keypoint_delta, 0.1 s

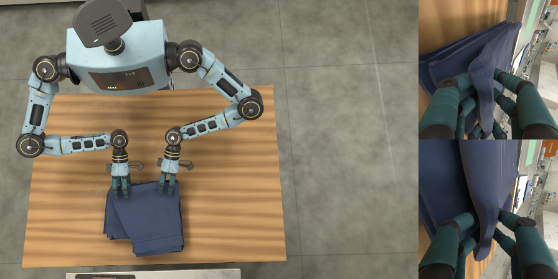R -412 1532 259, -2 51 -86, 4 -86 -51, 3, tips 19 -10 132, 19 9 132, -19 9 132, -19 -10 133. L -241 1532 272, -21 49 -85, 4 -86 -51, 4, tips 18 7 131, 19 -12 133, -19 -11 132, -19 8 131. Base. Camera 2420, -5 95 30, 100 5 0

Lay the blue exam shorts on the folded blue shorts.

R500506503499494496499502501t500519491i500472484m500473484r500529483 L500506503500501502500493497t501482492i500529484m500528484r500475486 B500500500
